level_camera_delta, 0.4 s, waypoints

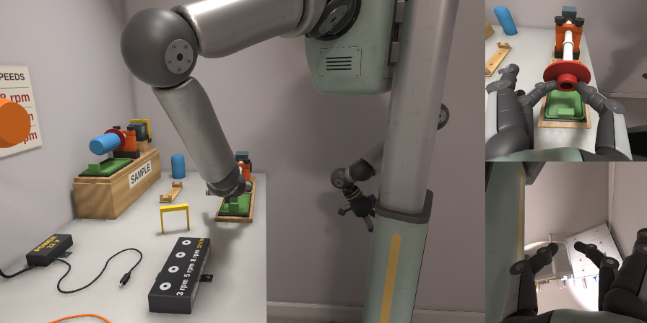R 491 524 956, 60 78 -19, 46 -14 88, 25, tips 0 -22 145, 23 102 129, 0 21 146, -23 101 131. L -31 319 861, 7 40 91, 100 1 -8, 27, tips 0 24 144, 23 -79 145, 0 -20 146, -23 -78 145. Base. Camera 1241, 0 27 96, 100 1 0

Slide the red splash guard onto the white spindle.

R500500500500500500501t500500500i500499501m500501500r500502498 L502500521501501499486t500479492i500500500m500529487r500499500
